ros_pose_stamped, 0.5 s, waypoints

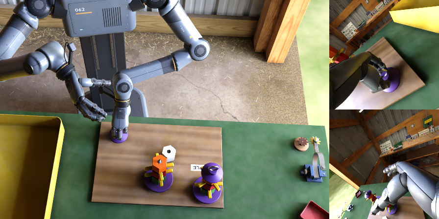R 551 -18 493, 20 87 -45, 96 -26 -7, 96, tips 17 -13 122, 29 106 123, 6 107 125, -18 107 121. L 435 14 44, 1 -2 -100, -98 20 -1, 25, tips 17 -27 123, 26 -69 125, 6 -69 124, -14 -42 57. Camera 1337 1 1750, -49 11 -86, 17 99 3
right_pose: {position: {x: 0.5507, y: -0.0185, z: 0.4928}, orientation: {x: -0.686, y: -0.503, z: -0.397, w: 0.345}}
right_gripper: {position: 0.0960}
right_thumb: {thumb_x: 0.0168, thumb_y: -0.0127, thumb_z: 0.1219}
right_index: {index_x: 0.0291, index_y: 0.1060, index_z: 0.1235}
right_middle: {middle_x: 0.0056, middle_y: 0.1070, middle_z: 0.1246}
right_ring: {ring_x: -0.0180, ring_y: 0.1068, ring_z: 0.1211}
left_pose: {position: {x: 0.4351, y: 0.0143, z: 0.0444}, orientation: {x: 0.631, y: -0.776, z: 0.010, w: 0.004}}
left_gripper: {position: 0.0252}
left_thumb: {thumb_x: 0.0169, thumb_y: -0.0273, thumb_z: 0.1229}
left_index: {index_x: 0.0255, index_y: -0.0691, index_z: 0.1246}
left_middle: {middle_x: 0.0056, middle_y: -0.0687, middle_z: 0.1239}
left_ring: {ring_x: -0.0135, ring_y: -0.0424, ring_z: 0.0569}

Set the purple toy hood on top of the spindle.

right_pose: {position: {x: 0.5511, y: -0.0178, z: 0.4934}, orientation: {x: -0.687, y: -0.502, z: -0.397, w: 0.344}}
left_pose: {position: {x: 0.4512, y: 0.0279, z: 0.1035}, orientation: {x: 0.629, y: -0.777, z: 0.010, w: 0.004}}
left_gripper: {position: 0.0105}
left_thumb: {thumb_x: 0.0179, thumb_y: -0.0372, thumb_z: 0.1209}
left_index: {index_x: 0.0246, index_y: -0.0629, index_z: 0.1233}
left_middle: {middle_x: 0.0056, middle_y: -0.0654, middle_z: 0.1229}
left_ring: {ring_x: -0.0134, ring_y: -0.0424, ring_z: 0.0568}
